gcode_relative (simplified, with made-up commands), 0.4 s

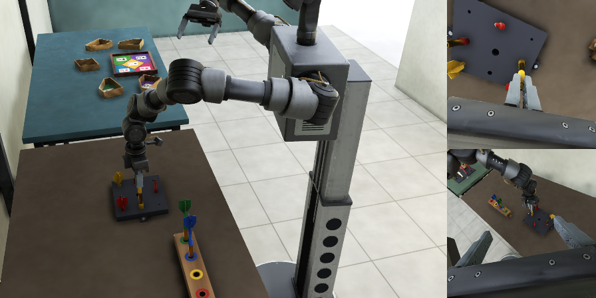R 402 -133 535, 39 69 -61, 87 -49 -1, 110. L 606 140 127, 0 0 -100, -34 94 0, 7. Base. Camera 452 1421 1077, -9 -84 -54, -100 9 2

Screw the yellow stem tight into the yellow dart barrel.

T2 G91 G1 X0.4 Y-0.2 Z4.0 A0.0 B0.4 C2.0 S18.6
